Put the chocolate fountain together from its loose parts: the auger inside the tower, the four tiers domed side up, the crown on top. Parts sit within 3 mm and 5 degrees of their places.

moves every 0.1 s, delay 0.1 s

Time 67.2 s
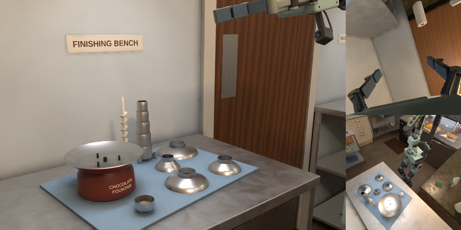C513 R526494393411521459541496409138e647450363

hold
B502502505
B505506518
B510511535
B514516550
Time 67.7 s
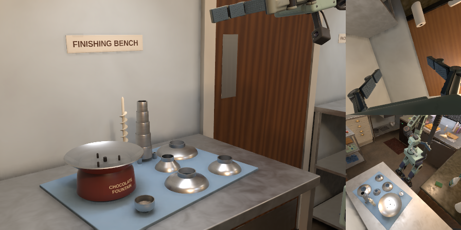C513 R524494390413521456544496410138e646450364

B517519561
B519521565
B518521564
B516519558
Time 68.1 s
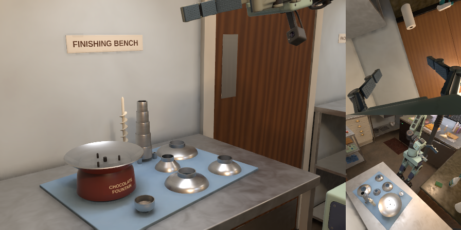C513 R512494374422521441560496420138e638450371

B513515547
B509510532
B504505515
hold
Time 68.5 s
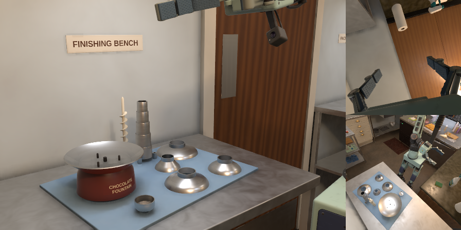C513 R506494362431521431570496428138e630450376

hold
hold
hold
hold
R498502507501500500500
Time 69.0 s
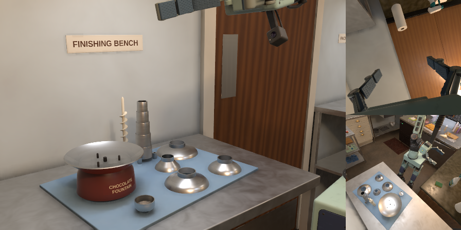C513 R506494362430521431570496428138e630450376

R496505516502499500500
R492508527505496501500
R489511536510494501500
R487513544516491501500
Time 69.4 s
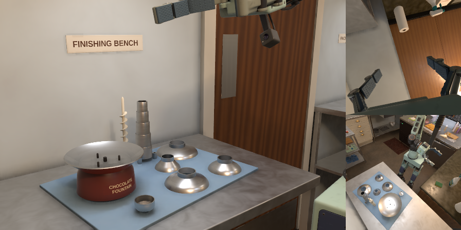C513 R504496369432523430572500430138e623447378

R487514548520488501500
R486515550521487502500
R486515549521487502500
R486515549522488502500
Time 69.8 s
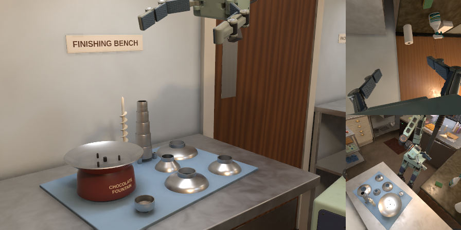C513 R499502390444542429582519446138e602443388

R486516549522488502500
R486516550521488502500
R486516550521488502460
R486516550522488502460
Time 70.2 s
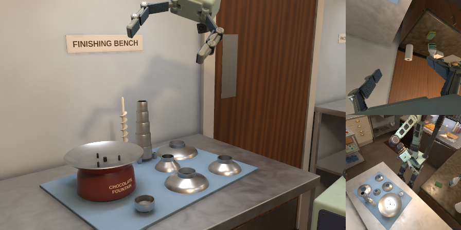C513 R493509412456563436590535472138e585444397

R486515549522488502460
R485515549522488502500
R485516549522488503500
R485516550522488503500
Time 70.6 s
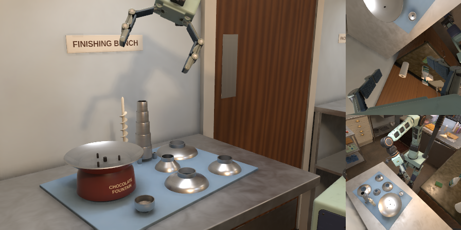C513 R487516434465581452591541503138e571448405

R485514549522488503460
R485514550522488503460
R486514550522488503460
R485513551523487503460
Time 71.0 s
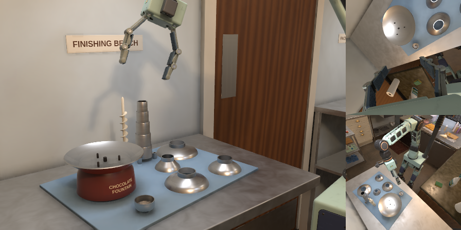C513 R481523457470592474586538534098e562453411

R485512550523487502460
R485512550522488502470
R485513551522488503500
R485515549522488504500e489507504
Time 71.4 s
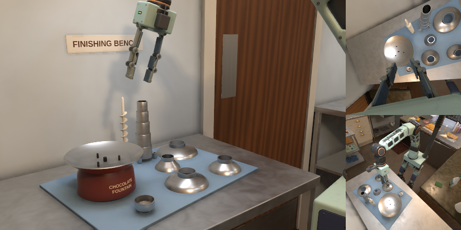C513 R475529480471596500576523561040e555458416

R484516547521488503500
R484516540517490502500
R487516532513494502500
R490514522508497502500
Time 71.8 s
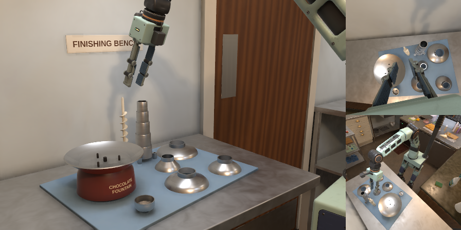C513 R468536500466592521563505577039e550463420

R492510513504498502500
R495507507
R498504503
hold
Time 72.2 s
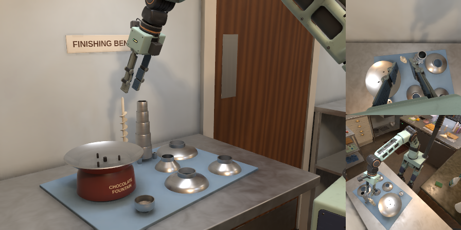C513 R465541508464589527560500580039e548466423

hold
hold
R496505500
R492511501
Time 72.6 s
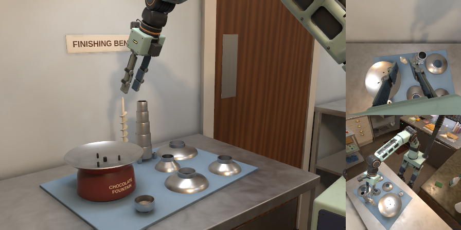C513 R465541508464589527560500580039e548466423

R489518502501500501500
R488521504501499501486
R489523505
R491521507
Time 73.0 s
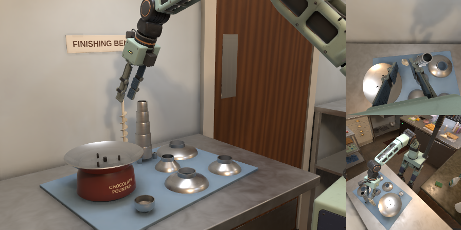C513 R460549509463589528559500580035e544470425

R494516505
R496510503
R497505502
R499503502
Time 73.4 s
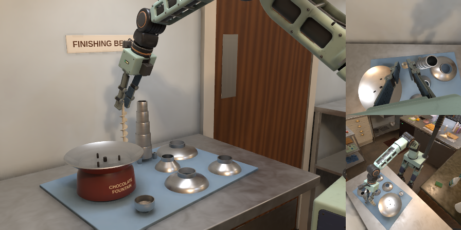C513 R458556511463589528559500580025e541474428

R500501501
hold
R500500500500500500475
hold
R500500500
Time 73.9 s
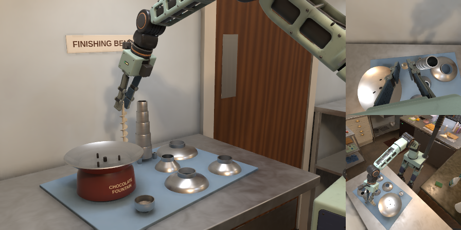C513 R457556511463589528559500580024e541475428

hold
hold
hold
hold
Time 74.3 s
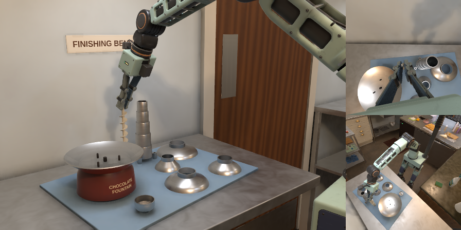C513 R457556511463589528560500580007e541475428

hold
R500493500
R500484500
R499473499
R498465499
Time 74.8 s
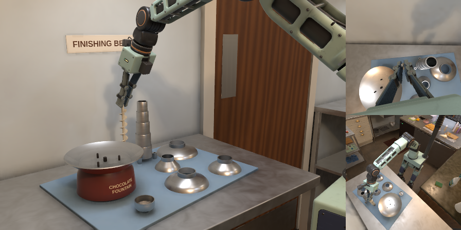C513 R457553511463589528560500580007e541474428

R497457495
R494453489
R491454480
R489461472
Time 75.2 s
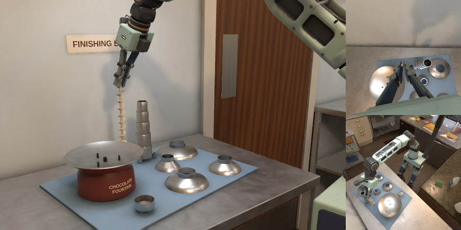C513 R456535509463589528560500580007e543472426

R489471463
R490480457
R492490453
R494498450
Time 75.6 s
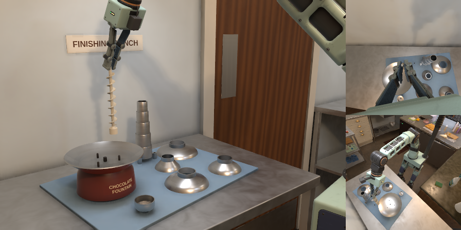C513 R451521493463588528560500580007e544466417

R497505454499499500500
R500509461
R502512473
R502512483
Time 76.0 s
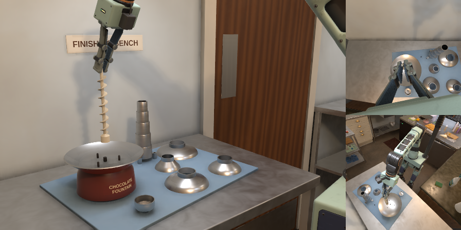C513 R449523473462588527559500581007e549459405

R501512493e500499492
R501511498e498501495
R500508499e499501499
R500504500
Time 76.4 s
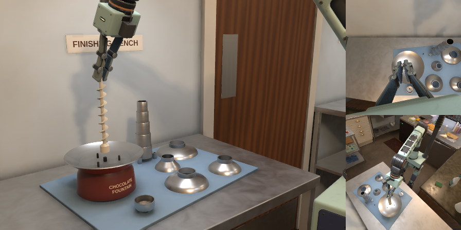C513 R450528469462589527559501581007e549458402

hold
hold
hold
R499503501
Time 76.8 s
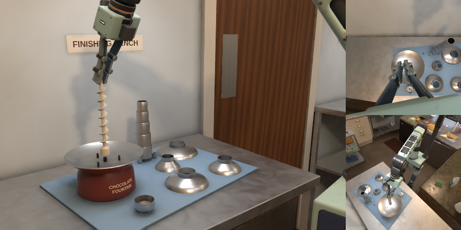C513 R450529469462589527559501581007e549458402

R499507502
R499509501
R500509500
R500508500
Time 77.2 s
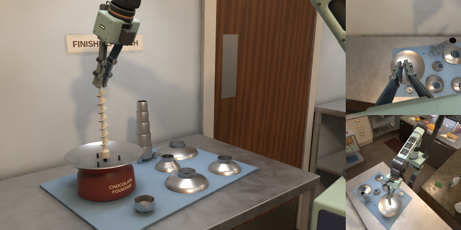C513 R450532469462589527559501581007e548458402

R500507500
R500505500
R500503499
hold
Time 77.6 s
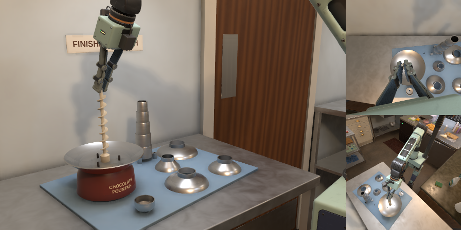C513 R450535469462589527559501581007e548459402

R500501500
hold
hold
hold
R500500500501500500521
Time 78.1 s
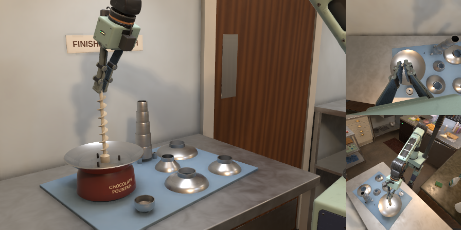C513 R450535469462589527559501581007e548459402

hold
hold
hold
hold
